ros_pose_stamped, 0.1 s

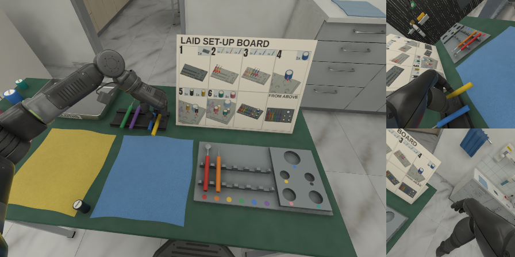R 410 -456 265, 0 0 -100, 100 0 0, 96, tips 15 -12 123, 21 106 124, 4 106 125, -13 107 122, -28 104 102. L 481 168 58, 0 0 -100, 1 100 0, 1, tips 15 -35 124, 16 -57 125, 6 -45 63, -10 -42 56, -22 -42 51. Base. Head 6 49. Camera 94 6 516, 62 7 -78, 10 -100 -1
right_pose: {position: {x: 0.4101, y: -0.4564, z: 0.2647}, orientation: {x: -0.707, y: -0.707, z: -0.001, w: 0.000}}
right_gripper: {position: 0.0960}
right_thumb: {thumb_x: 0.0149, thumb_y: -0.0120, thumb_z: 0.1231}
right_index: {index_x: 0.0211, index_y: 0.1056, index_z: 0.1242}
right_middle: {middle_x: 0.0039, middle_y: 0.1063, middle_z: 0.1253}
right_ring: {ring_x: -0.0125, ring_y: 0.1067, ring_z: 0.1216}
right_little: {little_x: -0.0282, little_y: 0.1044, little_z: 0.1022}
left_pose: {position: {x: 0.4806, y: 0.1676, z: 0.0579}, orientation: {x: 0.003, y: 1.000, z: 0.001, w: 0.002}}
left_gripper: {position: 0.0005}
left_thumb: {thumb_x: 0.0151, thumb_y: -0.0353, thumb_z: 0.1242}
left_index: {index_x: 0.0165, index_y: -0.0570, index_z: 0.1254}
left_middle: {middle_x: 0.0065, middle_y: -0.0446, middle_z: 0.0635}
left_ring: {ring_x: -0.0105, ring_y: -0.0422, ring_z: 0.0558}
left_little: {little_x: -0.0221, little_y: -0.0422, little_z: 0.0506}
base: {forward: 0.0000, left: 0.0000, turn_left: 0.000}
head: {pan: 0.098, tilt: 0.850}

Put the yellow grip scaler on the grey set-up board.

right_pose: {position: {x: 0.4094, y: -0.4560, z: 0.2651}, orientation: {x: -0.707, y: -0.707, z: -0.002, w: 0.000}}
left_pose: {position: {x: 0.4414, y: 0.1669, z: 0.0603}, orientation: {x: 0.004, y: 1.000, z: 0.001, w: 0.001}}
left_gripper: {position: 0.0000}
left_thumb: {thumb_x: 0.0160, thumb_y: -0.0461, thumb_z: 0.1207}
left_index: {index_x: 0.0181, index_y: -0.0460, index_z: 0.1220}
left_middle: {middle_x: 0.0065, middle_y: -0.0446, middle_z: 0.0633}
left_ring: {ring_x: -0.0102, ring_y: -0.0421, ring_z: 0.0564}
left_little: {little_x: -0.0217, little_y: -0.0422, little_z: 0.0505}
base: {forward: -0.0001, left: 0.0001, turn_left: 0.000}
head: {pan: 0.101, tilt: 0.849}
